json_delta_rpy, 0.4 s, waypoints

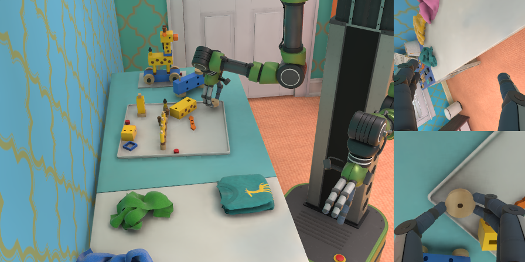R 118 -518 42, 0 -1 -100, 100 4 0, 41, tips 0 -29 145, 12 29 146, -12 29 146. L 600 221 178, 75 0 -66, -66 0 -75, 126, tips 0 75 145, 12 -74 147, -12 -74 147. Base. Camera 1478 479 1029, -65 -52 -56, -61 79 -4

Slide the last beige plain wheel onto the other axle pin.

{"right": {"position": {"x": -3.9, "y": -78.5, "z": 71.9}, "rotation": {"roll": 0.4, "pitch": 0.2, "yaw": 11.3}, "grip": 0.20, "thumb": {"thumb_x": 0.0, "thumb_y": 16.3, "thumb_z": -4.7}, "index": {"index_x": 0.0, "index_y": -13.1, "index_z": -3.0}, "middle": {"middle_x": 0.0, "middle_y": -14.0, "middle_z": -2.9}}, "left": {"position": {"x": 0.0, "y": -0.1, "z": 0.0}}, "base": {"forward": -0.2, "left": -0.1, "turn_left": 0.0}}
